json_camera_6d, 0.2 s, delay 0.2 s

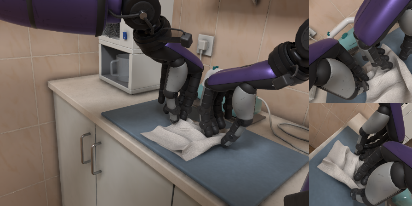R 175 83 696, -9 87 49, -62 -44 65, 26, tips 27 56 218, 37 108 220, 7 109 220, -22 110 213, -48 113 191. L 70 32 752, -6 92 40, -67 26 -70, 0, tips 26 -69 217, 37 -92 221, 7 -88 218, -22 -88 212, -48 -91 191. Camera 1204, 7 -93 -37
{"right": {"position": [0.175, 0.083, 0.696], "rotation": [-0.783, 0.242, -0.574, -0.615, -0.439, 0.654], "gripper": 0.026, "thumb": [0.027, 0.056, 0.218], "index": [0.037, 0.108, 0.220], "middle": [0.007, 0.109, 0.220], "ring": [-0.022, 0.110, 0.213], "little": [-0.048, 0.113, 0.191]}, "left": {"position": [0.070, 0.032, 0.752], "rotation": [0.744, 0.302, -0.596, -0.666, 0.261, -0.699], "gripper": 0.000, "thumb": [0.026, -0.069, 0.217], "index": [0.037, -0.092, 0.221], "middle": [0.007, -0.088, 0.218], "ring": [-0.022, -0.088, 0.212], "little": [-0.048, -0.091, 0.191]}}

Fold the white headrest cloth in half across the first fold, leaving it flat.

{"right": {"position": [0.173, 0.083, 0.698], "rotation": [-0.783, 0.242, -0.573, -0.616, -0.440, 0.654], "gripper": 0.010, "thumb": [0.027, 0.064, 0.218], "index": [0.037, 0.098, 0.220], "middle": [0.007, 0.099, 0.220], "ring": [-0.022, 0.102, 0.213], "little": [-0.048, 0.103, 0.191]}, "left": {"position": [0.070, 0.032, 0.753], "rotation": [0.744, 0.302, -0.596, -0.666, 0.260, -0.699], "gripper": 0.000, "thumb": [0.029, -0.093, 0.209], "index": [0.035, -0.076, 0.214], "middle": [0.008, -0.084, 0.216], "ring": [-0.022, -0.088, 0.212], "little": [-0.048, -0.091, 0.191]}}
